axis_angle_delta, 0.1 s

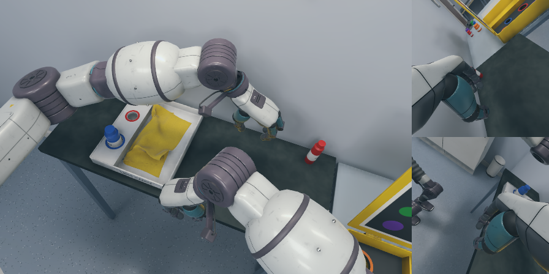R 498 -135 94, 1 -20 -98, -6 98 -21, 21, tips 21 37 153, 30 79 155, 6 79 155. L 775 -198 155, 19 2 -98, -14 99 -1, 46, tips 21 -25 153, 30 -91 155, 5 -92 155. Base. Camera 314 -240 777, 51 20 -84, 43 -90 4

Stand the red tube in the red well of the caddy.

right position: 0.0 0.0 0.0; rotation: 0.96 -0.29 -0.04 0.1; gripper: 2.2; thumb: 0.0 -0.1 -0.1; index: 0.0 0.1 0.0; middle: 0.0 0.0 0.0
left position: 2.2 -5.2 -0.4; rotation: -0.04 -0.86 -0.51 2.9; gripper: 4.6; thumb: 0.0 0.0 0.0; index: 0.0 0.0 -0.1; middle: 0.0 -0.1 0.0
base: 0.0 0.0 0.0
